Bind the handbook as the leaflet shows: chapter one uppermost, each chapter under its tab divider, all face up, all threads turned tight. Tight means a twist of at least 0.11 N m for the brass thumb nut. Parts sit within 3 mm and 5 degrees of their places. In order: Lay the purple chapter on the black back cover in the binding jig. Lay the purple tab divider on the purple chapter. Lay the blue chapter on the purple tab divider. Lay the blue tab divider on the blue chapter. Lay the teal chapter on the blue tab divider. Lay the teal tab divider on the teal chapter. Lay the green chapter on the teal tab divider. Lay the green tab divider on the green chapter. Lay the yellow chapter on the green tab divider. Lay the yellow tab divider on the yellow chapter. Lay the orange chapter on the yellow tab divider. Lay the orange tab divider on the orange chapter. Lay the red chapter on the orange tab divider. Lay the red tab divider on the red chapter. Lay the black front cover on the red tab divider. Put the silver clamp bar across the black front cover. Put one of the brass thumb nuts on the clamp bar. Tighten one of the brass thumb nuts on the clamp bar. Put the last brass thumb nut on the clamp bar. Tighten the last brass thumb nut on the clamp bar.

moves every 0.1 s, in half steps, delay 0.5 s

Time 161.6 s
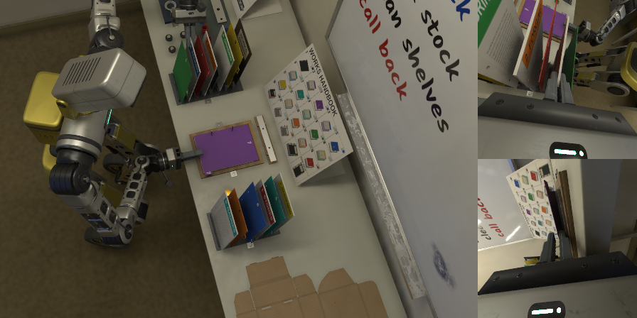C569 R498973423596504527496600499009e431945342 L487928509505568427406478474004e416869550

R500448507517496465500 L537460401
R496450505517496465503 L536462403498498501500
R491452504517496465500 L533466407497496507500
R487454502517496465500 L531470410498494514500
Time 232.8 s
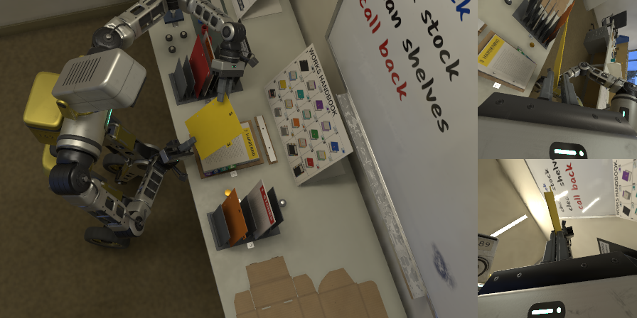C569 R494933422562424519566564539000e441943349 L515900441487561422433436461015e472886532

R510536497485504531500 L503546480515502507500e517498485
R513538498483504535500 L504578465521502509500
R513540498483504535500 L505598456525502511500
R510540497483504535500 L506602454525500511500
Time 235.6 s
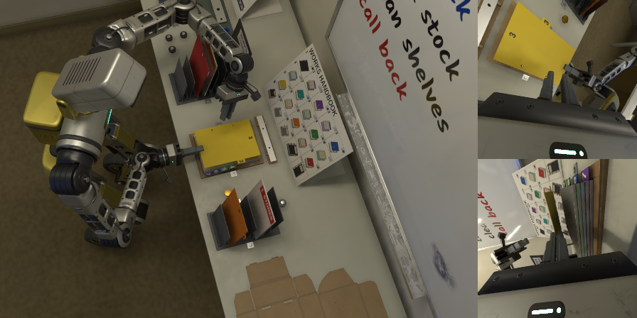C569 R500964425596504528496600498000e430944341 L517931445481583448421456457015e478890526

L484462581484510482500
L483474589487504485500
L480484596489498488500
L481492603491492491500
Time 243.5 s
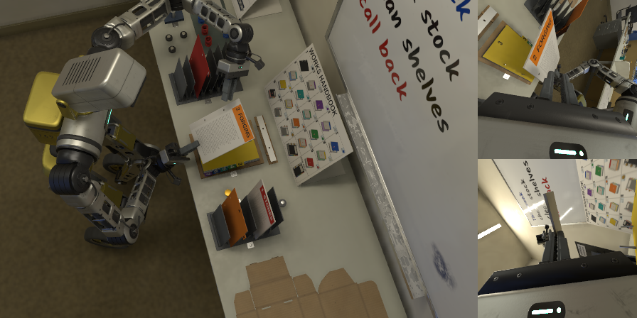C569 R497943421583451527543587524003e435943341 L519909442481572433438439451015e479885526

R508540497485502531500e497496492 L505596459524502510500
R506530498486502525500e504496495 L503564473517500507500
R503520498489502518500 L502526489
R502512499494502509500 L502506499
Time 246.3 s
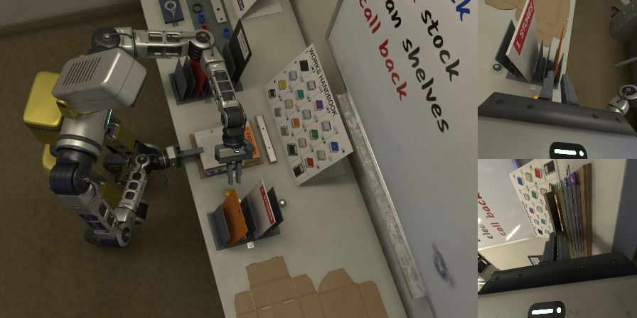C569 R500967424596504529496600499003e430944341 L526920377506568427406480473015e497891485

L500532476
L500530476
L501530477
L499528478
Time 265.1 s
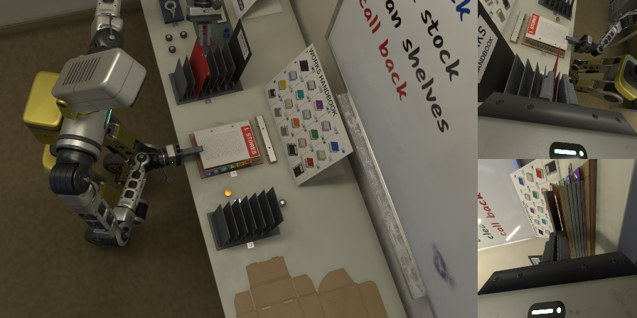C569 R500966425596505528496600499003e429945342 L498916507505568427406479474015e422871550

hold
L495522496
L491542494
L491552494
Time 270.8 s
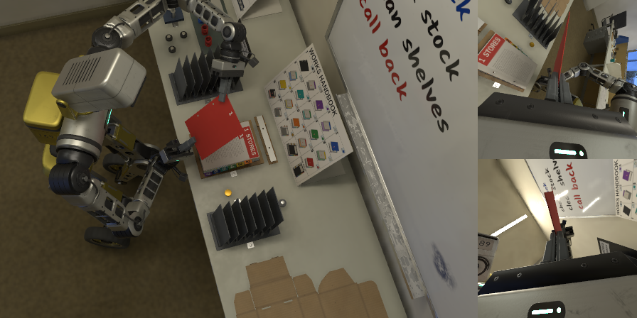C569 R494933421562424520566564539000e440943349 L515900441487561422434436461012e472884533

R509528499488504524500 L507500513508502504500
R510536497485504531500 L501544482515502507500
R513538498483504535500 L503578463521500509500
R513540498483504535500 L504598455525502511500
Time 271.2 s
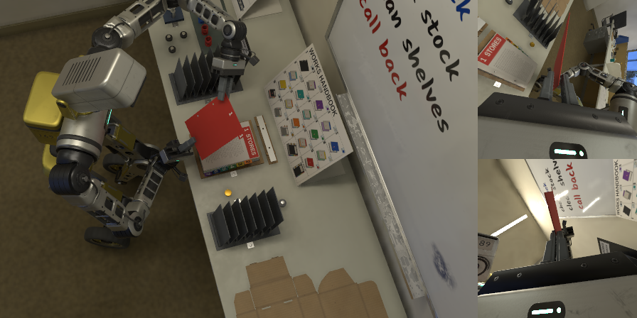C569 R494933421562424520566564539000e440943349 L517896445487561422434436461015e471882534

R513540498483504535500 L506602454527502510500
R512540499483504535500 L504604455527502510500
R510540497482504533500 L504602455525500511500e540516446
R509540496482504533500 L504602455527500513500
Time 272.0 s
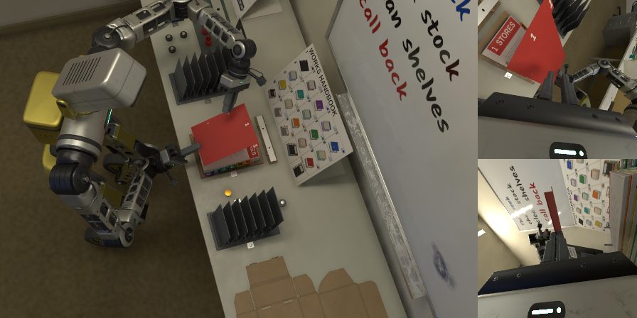C569 R498947421589464528532593518000e431943339 L519920437477577441440441446015e483888520

R503524498491502519500 L502528489
R502512499494502509500 L500506497502500499500
hold
R500500500500500500500 L502498499500500500500
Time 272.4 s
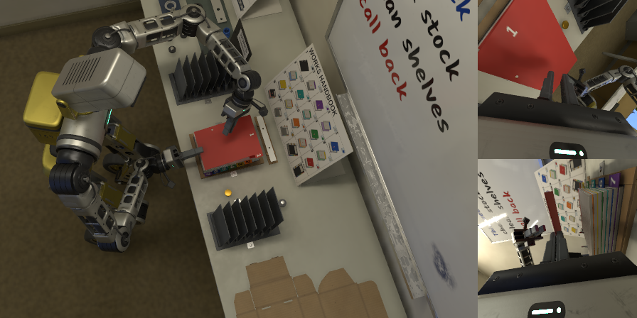C569 R501956420595491528508600505000e429943337 L520942427470585457444448435015e491893504

hold
hold
R495500514 L509472533490508490500
R490500527 L518442566483516480500e476474569
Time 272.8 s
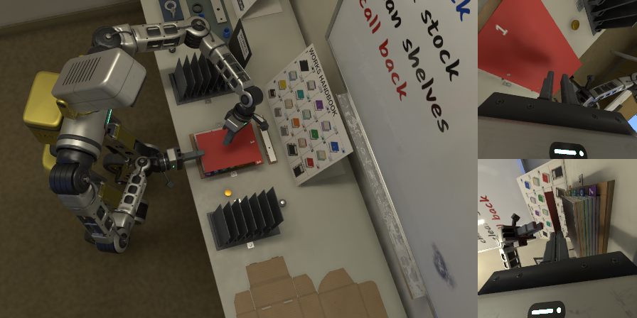C569 R501961420596504527496600499000e429943337 L520948424468587462445450433015e492894501

R490504527500498500500 L523428582480520475500e467466581
R495512516 L521430576477520475500
R497520507 L522430575477520475500
R498520504 L522430578480520475500
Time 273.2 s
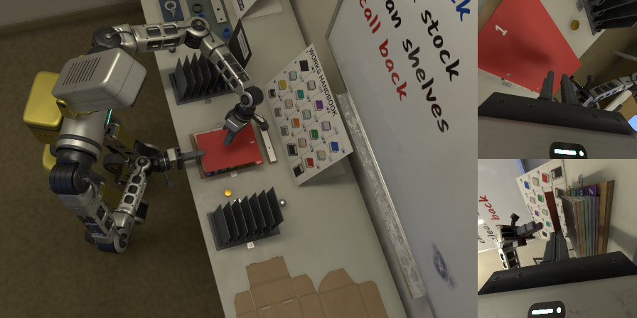C569 R501961420596504527496600499000e429943338 L521948425468587462445450433015e491894503

R500514500 L521430576480520475500
L521430576480520475500
L522432578478520476500
L520434579479520478500
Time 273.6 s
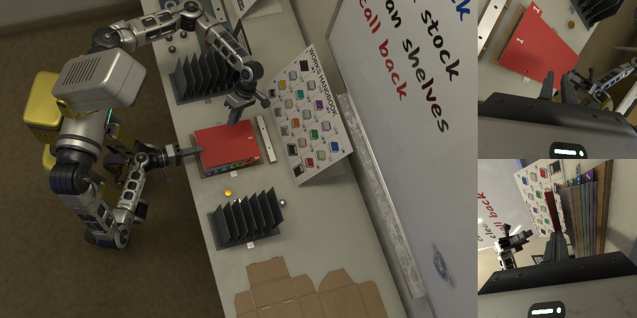C569 R500962424596504528496600499000e429945341 L525933441478585451427453450015e484888519

L517442581482516479500
L513452587484510482500e473482527
L511468593487504485500
R500500500 L508480600491498487500
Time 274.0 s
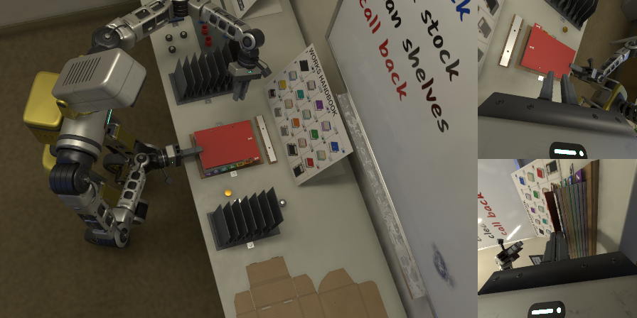C569 R499965425596504528496600499000e428945342 L530917458486580441413462469015e476885528

L506492607493492490500
L503500609495490494500
L503504609496488495500
L501504608496488495500
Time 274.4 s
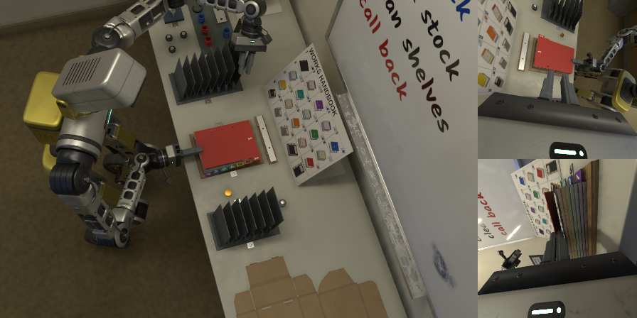C569 R499965425596504528496600499000e428945341 L533906476491573432406472482015e470882534

L495508602496492495500
L489514590498494497500
L489514563
L489512540
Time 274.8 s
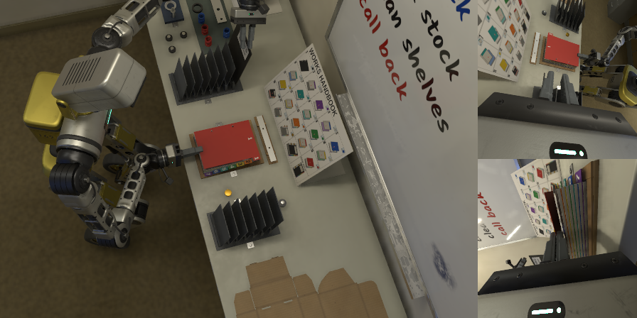C569 R499965425596504528496600499000e428945341 L534904499500570428405477479015e464882539

L494506519
hold
hold
hold
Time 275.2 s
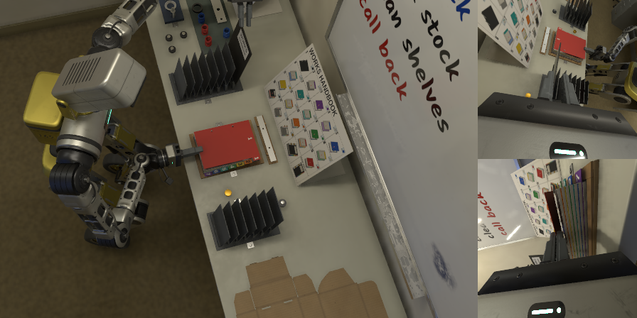C569 R499965425596504528496600499000e428945341 L533906520506568427406479473015e461882540

L496522495
L493544493e483506510
L491552494e480508510
L489548495e484508509
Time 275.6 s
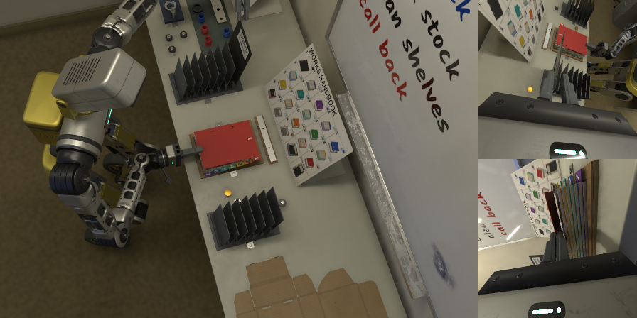C569 R499965425596504528496600499000e428945341 L532907523506568427406480473015e461882540

L493530497e489504505
hold
hold
R500500500500500500510 L500500500500500500485
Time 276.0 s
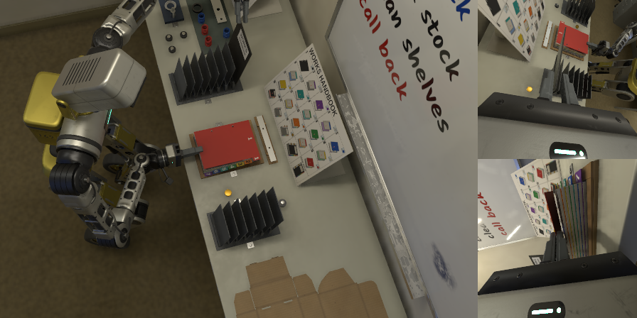C569 R499965425596504528496600499000e428945342 L531913522506568427406479473015e459883542

R500500500500500500509
hold
hold
R498500497 L503496498
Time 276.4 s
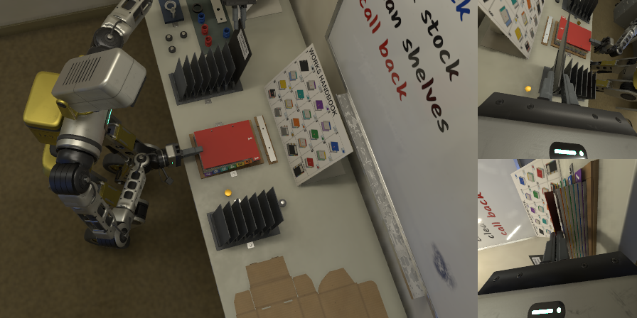C569 R499965425596504528496600499000e428945342 L530918522506568427406480473015e457884542

R485500483 L512472489
R474498472502500499500 L520448473
R477488475504500492500 L527450446
R487478485507498483503 L530466419
R498470497513498473500e512496499 L533480402
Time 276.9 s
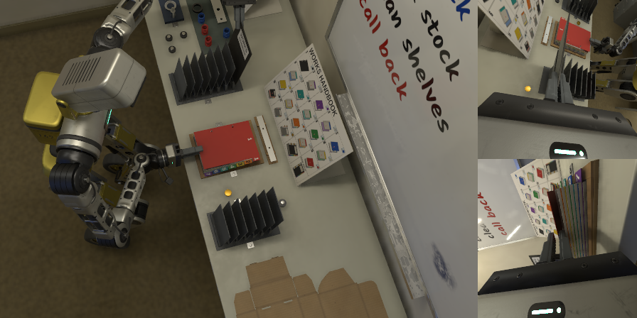C569 R499965425596504528496600499009e428945341 L530918522506568427406479473003e457884542

R504464505517496468500 L532486395
R504458509517496465503 L529488393498500501500
R500460507517496465505 L521488396498498504500
R495462504519496464500 L503488399497496510500e521498485
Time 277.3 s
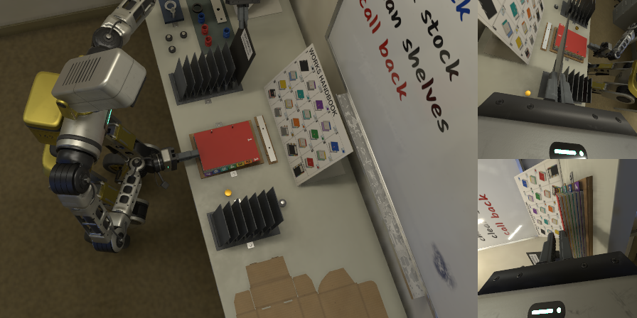C569 R495963420596500528500600501009e425944337 L534910514506568427406479473003e461883540

R490466503517496465503 L483488401496494515500
R486466501518496467500 L460486403496492522500
R483466497518496467500 L443486405497490530500
R478470494517496465500 L436484408495488534500
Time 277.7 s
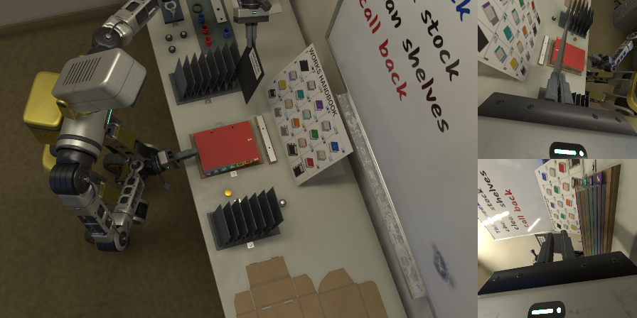C569 R495955421592475529523597512017e429944339 L540907491505568427406478473003e468884536

R474476492517498465504 L434486409495488534500
R474480492517498468500 L434486409493488532500e506496495
R477482492514496472500 L435486411493490532500e508494494
R486488495508498484500 L448486429494492526500
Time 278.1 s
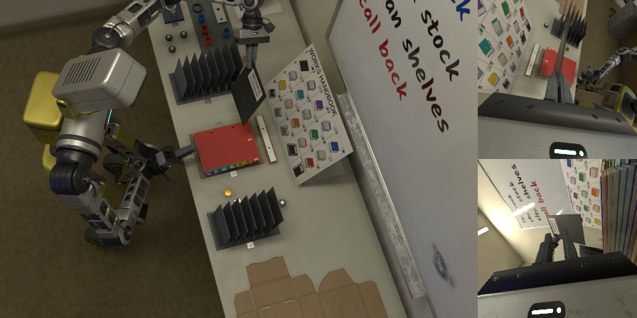C569 R493948421581449527545585526020e432945344 L535904470500567426411466469003e469884535

L464490450497494520500
L481494474
hold
hold
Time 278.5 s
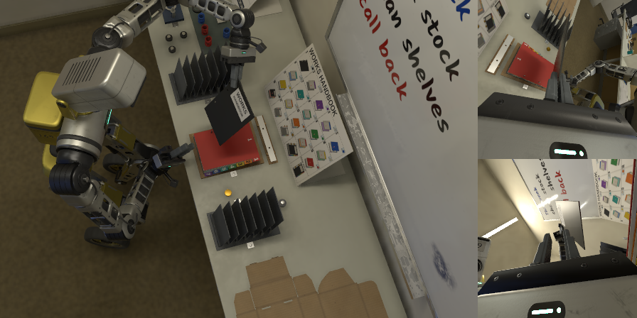C569 R488943419566428521563568537024e435945349 L522901450492563423425445463003e470883534

hold
hold
R515482504500500500495
R529466509500500500490
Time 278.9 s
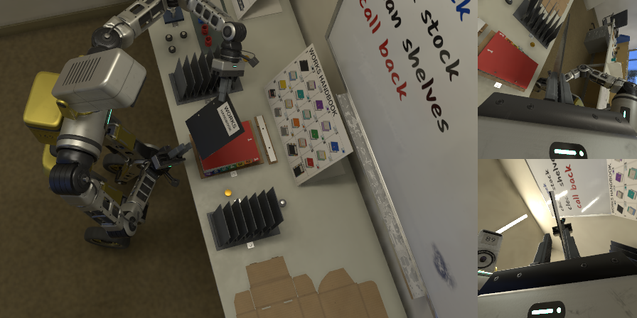C569 R487942419562424520566564539024e435945350 L515900441487561422433436461003e472883533

R535456511
R531462509
R521476505
R507492503
hold
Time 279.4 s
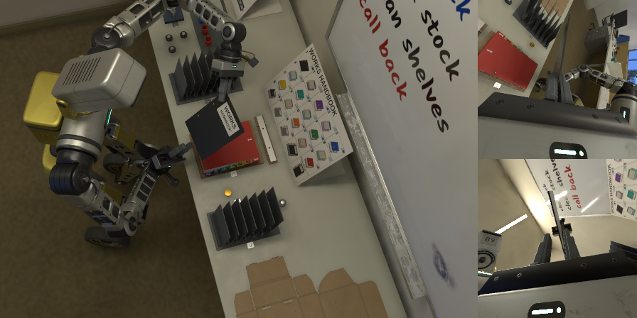C569 R489939420562424519566564539014e437944349 L515900441487561422433436461003e472883533

R500500500500500500486
hold
hold
L500500500500500500500
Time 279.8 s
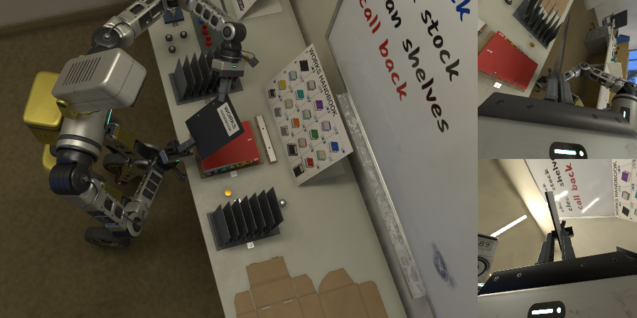C569 R494933421562424520566564539014e439943349 L515900441487561422433436461003e472883533

L500500500500500500512
hold
hold
hold
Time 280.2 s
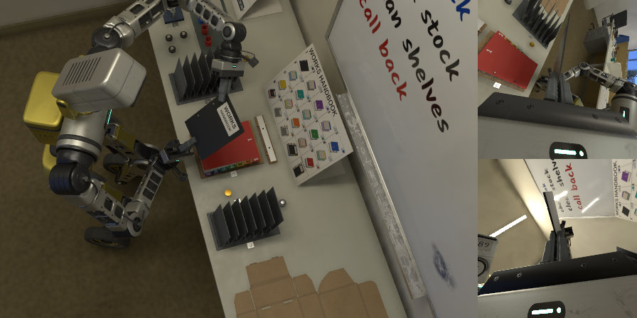C569 R494933421562424520566564539002e439943349 L515900441487561422433436462003e472883533

L502496506
L511470532
R500502500498500501500 L520446555
R504514499494502512500 L516462543504500502500
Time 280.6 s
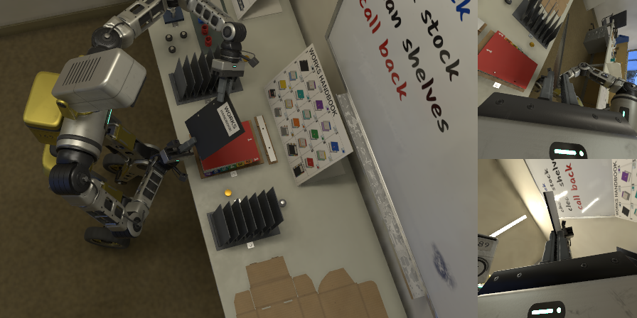C569 R494933421563424520566565539002e439943349 L515900441487561422433436462015e472883533

R510526500488504524500 L507498513508500504500
R512534499485504531500 L503544480515502507500
R512538499483504532500 L504578465521502509500
R513540498483504532500e486496473 L504598455525502511500e536512464
R512540496483504535500 L504602455525500511500e538510460
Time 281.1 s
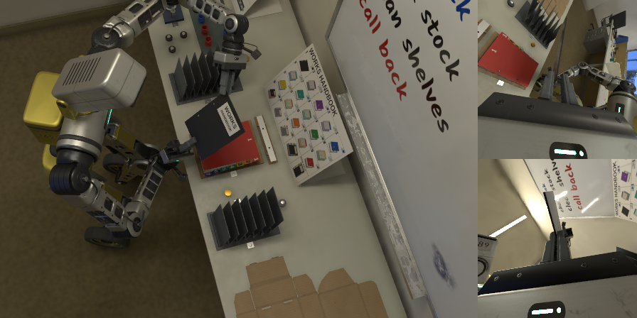C569 R494933421564426520565566538002e438943348 L518893449487561422434436461015e471881534

R510540497483504535500 L504602455527500510500
R509540499483504535500 L504602455527500510500
R510538497483504532500 L504602455525502511500
R508540497483504532500 L504604455527502513500
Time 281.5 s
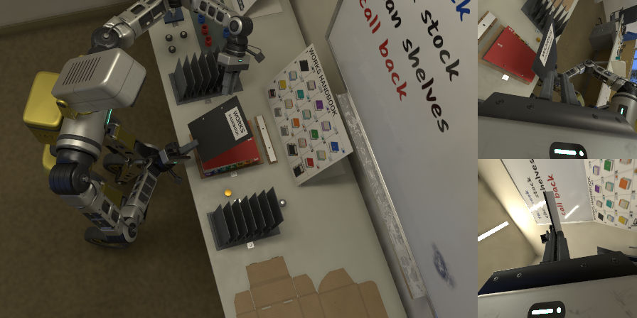C569 R497941421579445525549583527002e434943342 L519904444483569430437438454015e477883528

R509540496482504533500 L504602455528502512500
R508538497485502533500e494494492 L504596458526500508500
R505532496487502527500 L503562473516500505500
R503522498490502517500 L502528489507500503500
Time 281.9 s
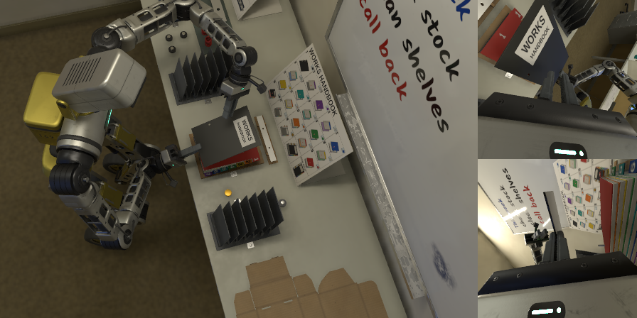C569 R499950421591471528526595515002e430944338 L520926434476580445442442443015e486887516

R502512499494502509500
hold
hold
hold
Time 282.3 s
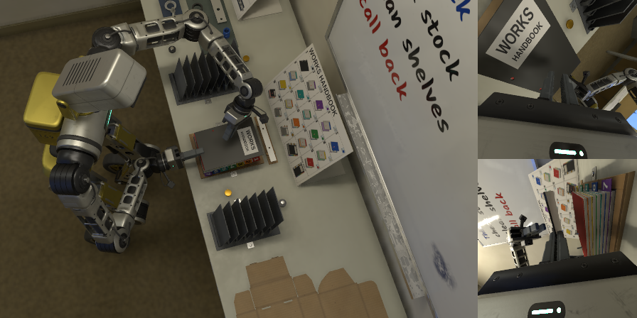C569 R501958420596497528502600502002e429943337 L520946425468586461445449433015e492893501

hold
R496500515 L527510513502510489505
R490500527 L553520526502520476510
R490506527500498500500 L563524533503526470500
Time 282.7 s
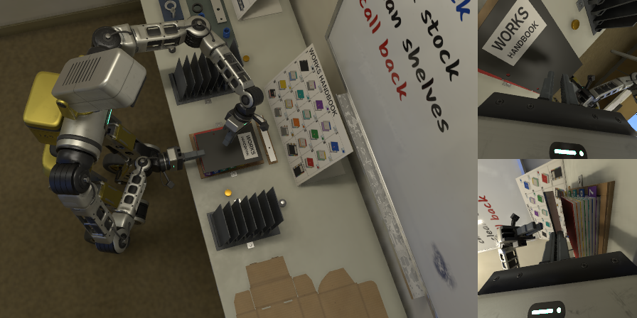C569 R501961419596504527496600498002e429943337 L521948425468587462446450433015e492893501

R493514515 L563524533503526470504
R497518507 L565524532503526470500e505494489
R498518501 L565524532503526470505e505494489
R500510500 L564524530503526470500
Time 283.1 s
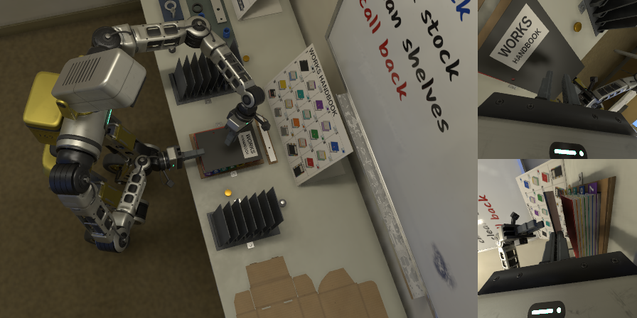C569 R500961422596504527496600498002e428944339 L526950427472589465437455436025e493893500

L563526529503524470500
L562534527503524470500
L559542524503524473500
L552544517504520478500
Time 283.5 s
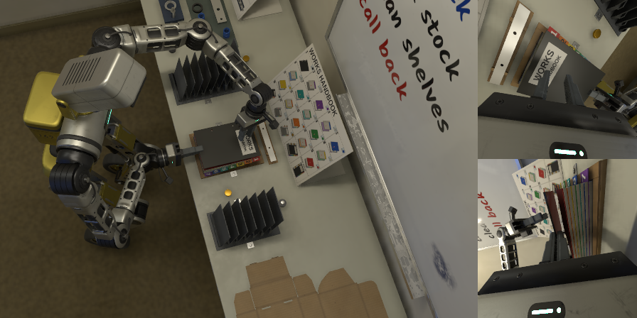C569 R500964424596504528496600498002e428945341 L540955434486595471418473450034e494892497

L541540512501514482503
L524524505501508487500
L510510503
hold
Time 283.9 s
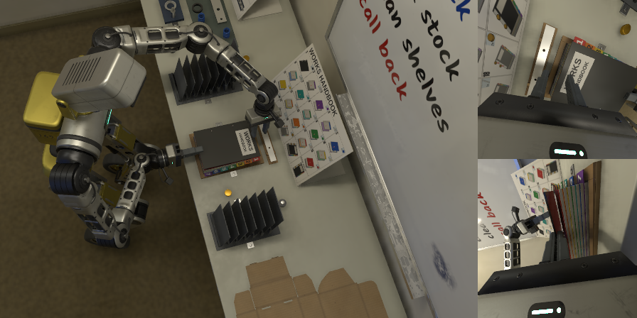C569 R500964424596505528496600498002e428945341 L553962440501597474406491466034e494895494

hold
hold
hold
L500518500
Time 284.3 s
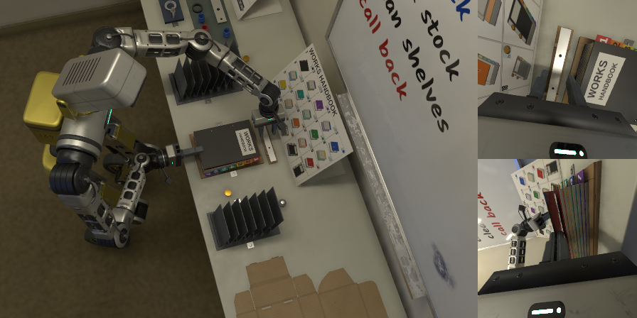C569 R500964424596505528496600498002e428945341 L559968442508597475404501473037e494898491

L500538500
L499548498500500503500
L497544500
L499526498
L500510500
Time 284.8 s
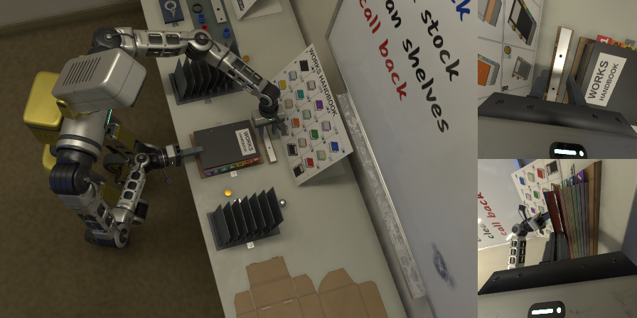C569 R500964424596505528496600498002e428945341 L559969442508597475404501473037e494898490

hold
R500500500502500499510 L500500500500500500463
R500500500502500499508
hold
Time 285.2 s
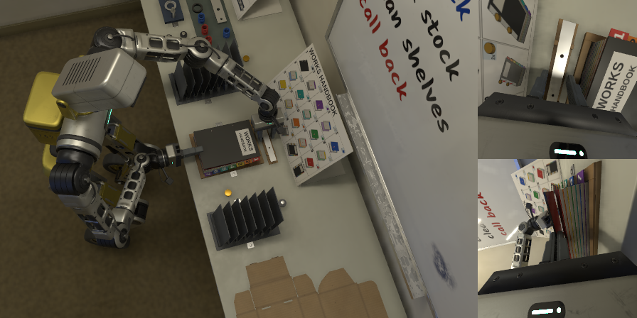C569 R500964424596505528496600498002e428945341 L558978442506597475404499473037e493903486

hold
hold
hold
R485500483 L500464500
